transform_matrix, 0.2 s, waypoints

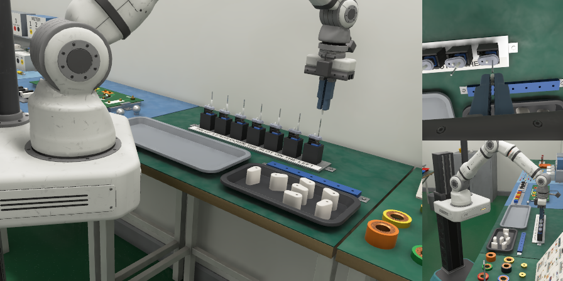R 655 165 966, 0 0 -100, 58 -81 0, 4. Base. Camera 97 -739 1212, 27 90 -33, 96 -26 7
matrix: 0.813 0.583 -0.004 0.655 0.583 -0.813 -0.002 0.165 -0.004 -0.001 -1.000 0.966; gripper: 0.004
base: 0.000 0.000 0.000

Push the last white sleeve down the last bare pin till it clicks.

matrix: 0.813 0.583 -0.003 0.654 0.583 -0.813 -0.002 0.165 -0.004 0.000 -1.000 0.960; gripper: 0.000
